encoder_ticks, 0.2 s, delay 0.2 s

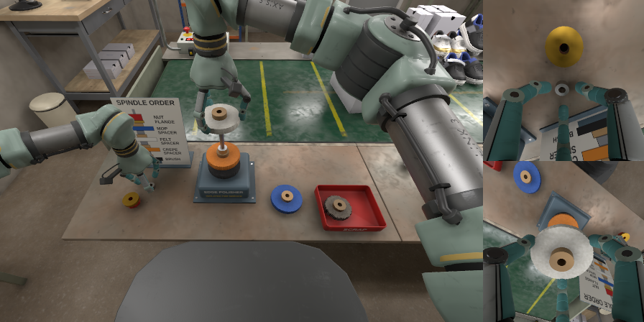R joints 100 2 -81 74 -128 126 119, 510 58 1067, 0 0 -100, -1 100 0, 90, tips 0 -56 147, 46 24 147, -46 24 147. L joints 77 53 -93 100 -129 94 111, 485 305 822, 0 0 -100, 0 100 0, 44, tips 0 30 146, 26 -15 147, -26 -15 147. Torso joints 354. Base. Head 0 50. Camera 104 2 1384, 64 0 -77, 0 -100 0
3188,2066,1122,2890,596,3485,3399,90,0,-56,147,46,24,147,-46,24,147,2924,2647,992,3191,583,3113,3311,44,0,30,146,26,-15,147,-26,-15,147,354,0,0,2048,2048,2617

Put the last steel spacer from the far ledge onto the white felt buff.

3179,2068,1122,2898,593,3479,3406,76,0,-42,146,28,11,144,-29,11,144,2924,2647,992,3191,583,3113,3311,44,0,30,146,26,-15,147,-26,-15,146,354,0,0,2048,2048,2616
